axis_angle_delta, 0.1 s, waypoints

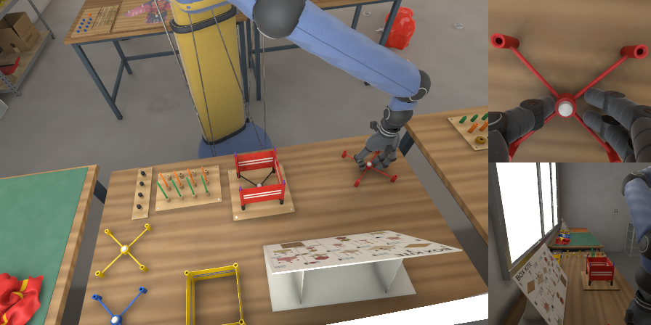R 833 182 28, 0 -1 -100, 42 91 0, 34, tips 0 -29 177, 15 28 179, -15 28 179. Base. Camera 1109 -499 869, -53 27 -80, 53 85 -7

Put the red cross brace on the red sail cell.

rotation: -0.18 -0.07 0.98 0.5; gripper: 1.8; thumb: 0.0 0.1 0.0; index: 0.0 -0.6 0.0; middle: 0.0 -0.1 0.0
base: 0.0 0.0 0.0
